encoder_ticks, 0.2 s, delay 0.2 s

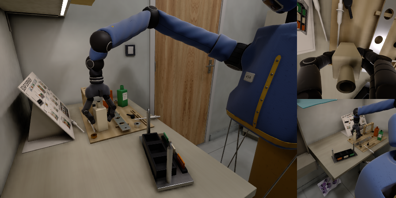R joints 117 23 -126 90 -65 25 -49, 858 -143 69, 0 1 -100, -91 -41 -1, 52, tips 0 -38 176, 15 37 178, -15 37 178. Torso joints 558. Base. Camera 752 592 401, -17 -93 -31, -98 18 0
3383,2310,613,3071,1309,2328,1486,52,0,-38,176,15,37,178,-15,37,178,558,0,0,2048

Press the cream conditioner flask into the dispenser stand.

3383,2310,613,3071,1309,2327,1486,31,0,-7,167,15,11,171,-15,12,171,558,0,0,2048
